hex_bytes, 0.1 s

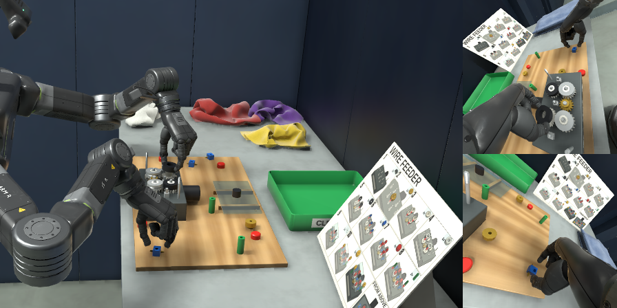R -108 715 1219, -1 100 0, 100 1 -4, 16, tips 15 25 124, 15 69 125, 6 44 74, -10 40 66, -21 39 60. L -108 657 1521, -13 99 -3, -73 -8 68, 20, tips 15 -23 124, 15 -70 125, 7 -45 63, -10 -42 56, -22 -42 51. Base. Camera 762, 3 38 93, 100 -8 0

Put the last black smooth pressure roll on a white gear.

8037FD81C800800800D4B80080080080080080080080080080080080080080080080E80C8137F3800800F3C800800800800800800800800800800800800800800800800800800
